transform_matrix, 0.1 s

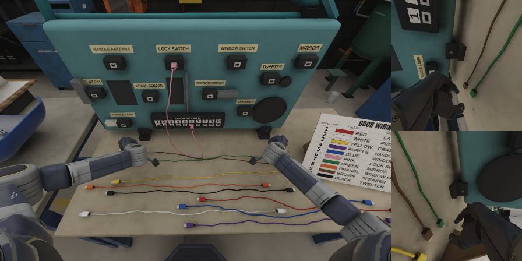R 555 -420 62, 2 -71 -71, 100 3 0, 14, tips 15 26 124, 15 67 125, 6 44 74, -10 40 66, -21 39 60. L 544 350 62, 0 71 -70, -100 0 1, 14, tips 15 -26 124, 15 -67 126, 6 -44 74, -10 -40 66, -21 -40 59. Base. Head 0 48. Camera 114 0 710, 67 0 -75, 0 -100 0
right matrix: -0.022 1.000 0.019 0.555 0.706 0.029 -0.707 -0.420 -0.708 -0.002 -0.707 0.062; gripper: 0.014; thumb: 0.015 0.026 0.124; index: 0.015 0.067 0.125; middle: 0.006 0.044 0.074; ring: -0.010 0.040 0.066; little: -0.021 0.039 0.060
left matrix: -0.006 -1.000 -0.002 0.544 -0.699 0.003 0.715 0.350 -0.715 0.006 -0.699 0.062; gripper: 0.014; thumb: 0.015 -0.026 0.124; index: 0.015 -0.067 0.126; middle: 0.006 -0.044 0.074; ring: -0.010 -0.040 0.066; little: -0.021 -0.040 0.059
base: 0.000 0.000 0.000
head: 0.001 0.838

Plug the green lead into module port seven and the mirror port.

right matrix: -0.013 1.000 0.009 0.563 0.707 0.015 -0.707 -0.422 -0.707 -0.003 -0.708 0.061; index: 0.015 0.068 0.125
left matrix: 0.011 -1.000 -0.009 0.552 -0.705 -0.015 0.709 0.350 -0.709 -0.001 -0.705 0.059; gripper: 0.015; index: 0.014 -0.067 0.126; middle: 0.007 -0.044 0.073; ring: -0.010 -0.041 0.066; little: -0.022 -0.040 0.059
head: 0.004 0.837
